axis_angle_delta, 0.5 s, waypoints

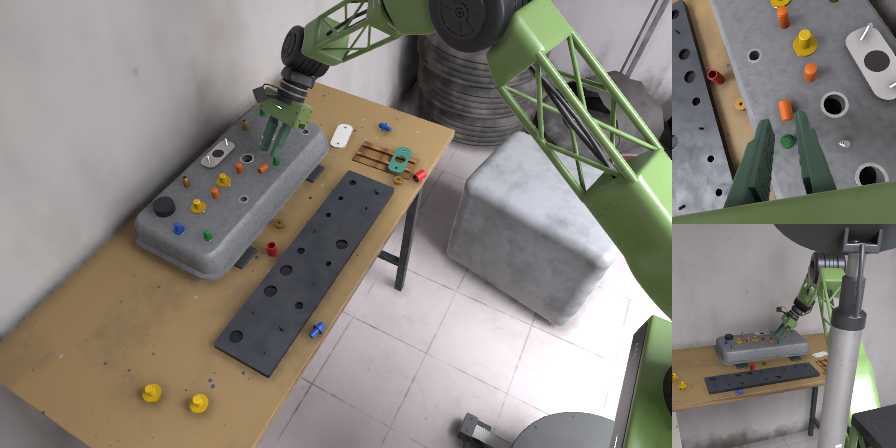R 1020 -108 123, 11 60 -79, 98 -17 0, 22. Camera 459 569 933, 31 -55 -77, -87 -49 0

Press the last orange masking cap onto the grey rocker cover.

position: -0.1 -0.1 -0.5; rotation: 0.99 -0.16 0.00 7.5
